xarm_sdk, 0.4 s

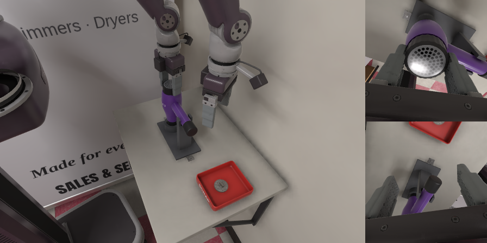R 474 -301 251, -1 0 -100, -92 -39 1, 90. L 473 -86 207, 0 0 -100, 3 -100 0, 59. Base. Camera 149 -587 631, 43 57 -70, 80 -60 0
right.set_servo_cartesian([473.8, -301.4, 251.3, 179.6, 0.0, -67.2])
right.set_gripper_position(814)
left.set_servo_cartesian([473.5, -85.7, 206.7, 180.0, 0.2, 1.7])
left.set_gripper_position(532)
base.move(0.0, 0.0, 0.0)

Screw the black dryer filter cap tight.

right.set_servo_cartesian([473.9, -301.3, 251.3, 179.6, 0.0, -67.2])
left.set_servo_cartesian([473.2, -84.2, 206.7, 180.1, 0.3, 0.7])
left.set_gripper_position(710)
base.move(-0.1, 0.0, 0.0)
